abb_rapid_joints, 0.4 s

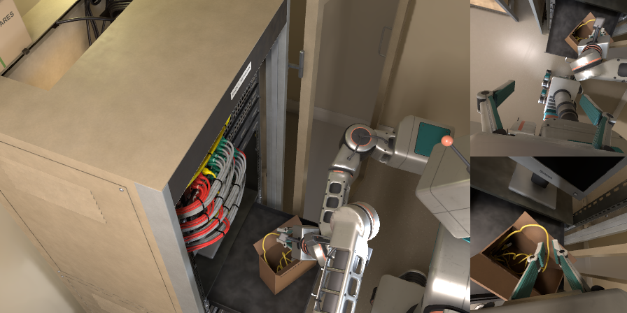R joints 107 -8 -104 93 109 -129 -61, 581 23 199, 61 -35 -71, 24 -77 59, 20. L joints 134 45 -75 119 -102 141 -150, 357 218 468, 0 0 -100, 0 -100 0, 144. Torso joints 210. Camera 319 782 1645, 29 -54 -79, -91 -41 -6
T_ROB_R: MoveAbsJ [106.8,-7.5,-104.4,92.6,109.4,-129.4,-61.1], vmax, fine, tool0;
T_ROB_R: g_MoveTo 19.6;
T_ROB_L: MoveAbsJ [133.6,45.0,-74.8,118.8,-101.9,141.2,-149.8], vmax, fine, tool0;
T_ROB_L: g_MoveTo 144.0;
Set_torso [209.7];

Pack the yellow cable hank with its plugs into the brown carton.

T_ROB_R: MoveAbsJ [105.8,-6.7,-104.3,92.6,107.7,-129.0,-62.0], vmax, fine, tool0;
T_ROB_L: MoveAbsJ [133.7,45.0,-74.8,118.7,-101.9,141.3,-149.9], vmax, fine, tool0;
